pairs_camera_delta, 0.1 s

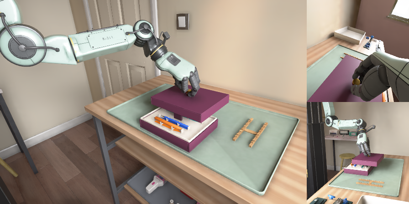R 131 -46 708, 30 71 63, 71 28 -65, 14, tips 20 39 148, 31 72 150, 7 71 150, -13 51 67. Camera 422, -7 -89 -45

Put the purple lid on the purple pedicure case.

position x=-30 y=+19 z=-26 rotation rx=-0.5 ry=+0.3 rz=+0.4 grip=-14 thumb thumb_x=+1 thumb_y=+18 thumb_z=-6 index index_x=-2 index_y=-10 index_z=-3 middle middle_x=+0 middle_y=-9 middle_z=-4 ring ring_x=+0 ring_y=-1 ring_z=+1
